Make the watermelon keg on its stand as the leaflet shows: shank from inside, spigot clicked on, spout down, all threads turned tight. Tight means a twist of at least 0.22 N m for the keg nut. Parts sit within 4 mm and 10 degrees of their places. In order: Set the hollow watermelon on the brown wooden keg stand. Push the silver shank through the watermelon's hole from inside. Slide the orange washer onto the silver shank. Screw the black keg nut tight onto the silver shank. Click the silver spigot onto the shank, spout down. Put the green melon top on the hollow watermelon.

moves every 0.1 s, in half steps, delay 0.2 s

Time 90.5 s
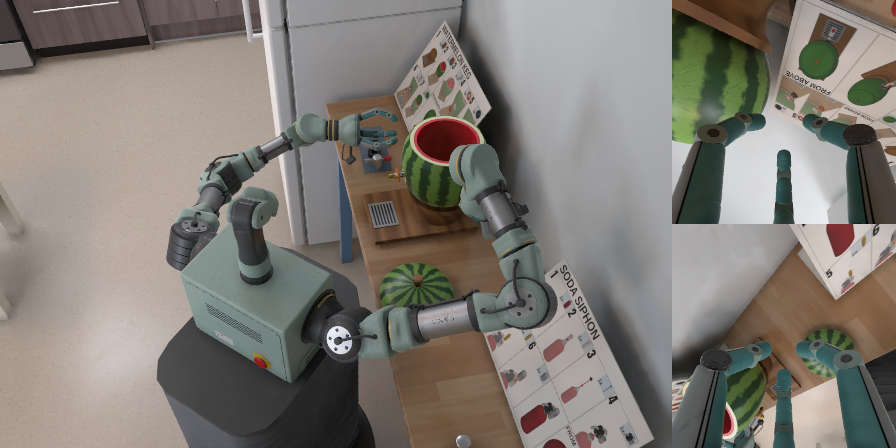C549 R576793504528594520414533462033t500475646i521512646m479512646e578766430 L533828619600500494504580560050t500533647i528484647m471484647e414842590

B539536474
B534531478
B527525482
B520518487
B512511492
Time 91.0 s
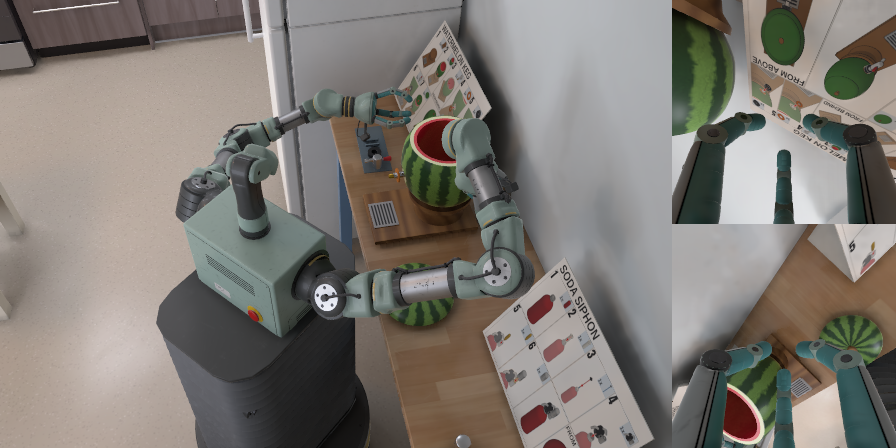C549 R576793519529594517411533470033t500475646i521512646m479512646e571765445 L544828638599500485509580559050t500533647i528484647m471484647e422842619

B505505496
hold
hold
hold
hold
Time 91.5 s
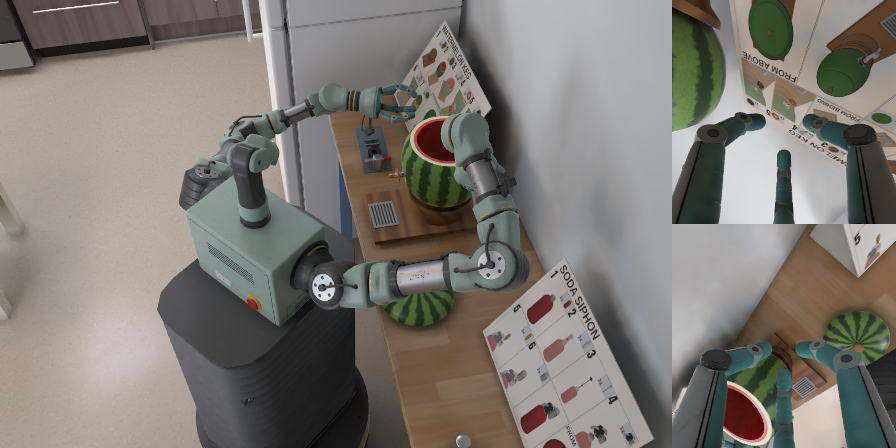C549 R577793520530594517410533472033t500475646i521512646m479512646e570765447 L546827639599500483510580559050t500533647i528484647m471484647e424842623

hold
hold
hold
hold
hold
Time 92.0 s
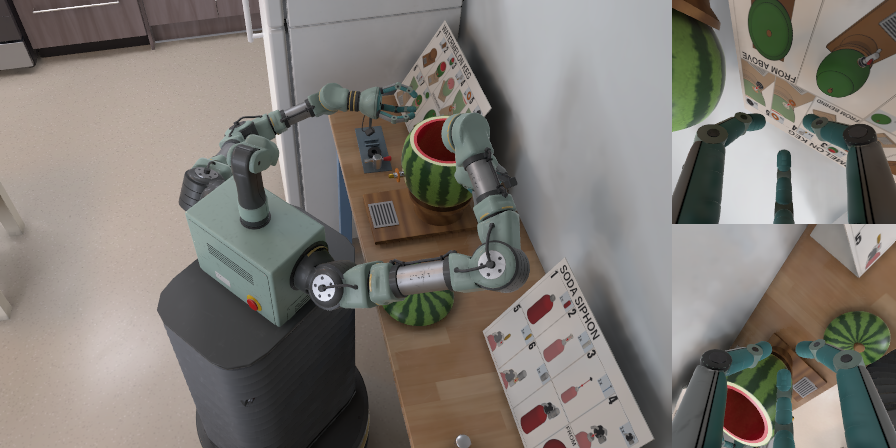C549 R577793521529594517410533471033t500475646i521512646m479512646e570766447 L546828640599500483510580559050t500533647i528484647m471484647e424842623

hold
L489498496505500507500t500499500i499500500m501500500
L482500493510500513500
L464500487520502526500
L449504483526504539500
L442504482531506552500
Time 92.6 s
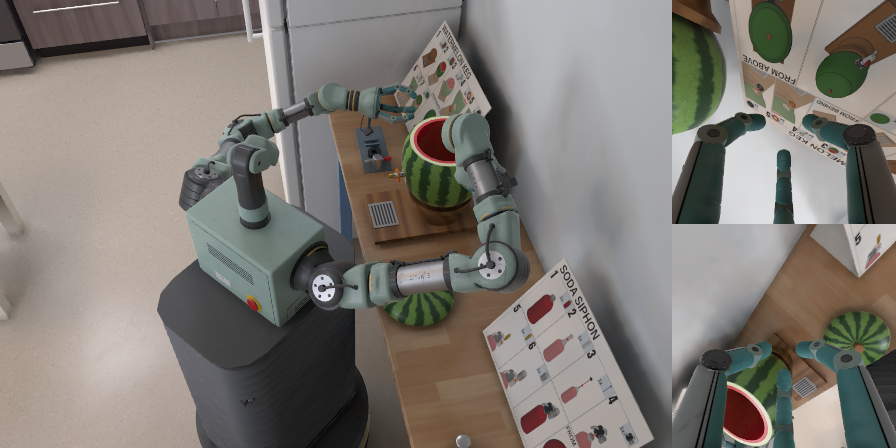C549 R577793521529594517410533472033t500475646i521512646m479512646e570766447 L545828639599504483507579561049t500532647i528484647m472483647e422840624

L443506485530506559500
L453504488529506562500
L460504489525506563500
L466504491523508564500
L470502491521508565500
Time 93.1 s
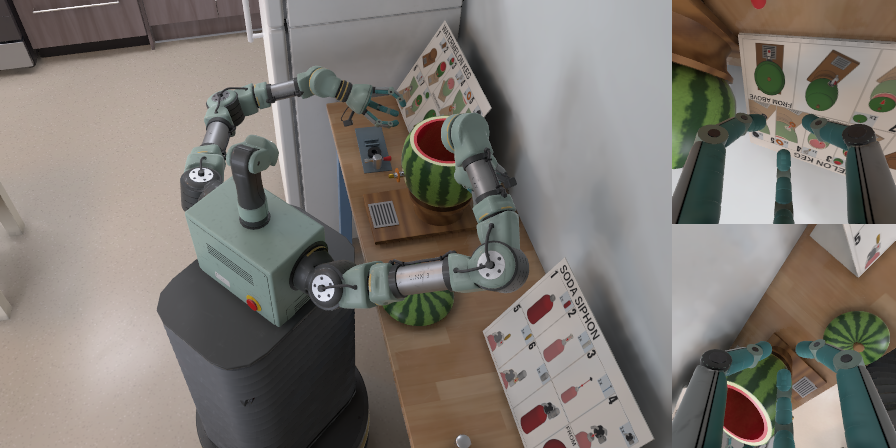C549 R577793521530594517410533472033t500475646i521512646m479512646e570766447 L534831636588546485482561578048t500532647i528484647m472484647e414812631

L473502492520508566500
L476500491519508564500
L479502492516508563500
L479502492516508563500
L479504492514508562500
